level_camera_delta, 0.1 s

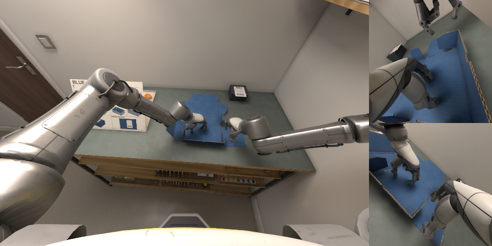R 239 606 420, 0 100 1, -15 -1 99, 41, tips 13 13 130, 15 93 133, 7 47 80, -11 43 71. L 81 684 506, 0 100 1, -93 0 -38, 52, tips 13 -17 134, 26 -85 135, 7 -85 135, -11 -43 71. Base. Head 0 50. Camera 702, 0 77 64, 100 0 0

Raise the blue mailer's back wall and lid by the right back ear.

R500501502500500500530t496478503i501517503m500500499r500500500 L498514498499500501504t500500500i501495500m499495502r500500499 B500500500
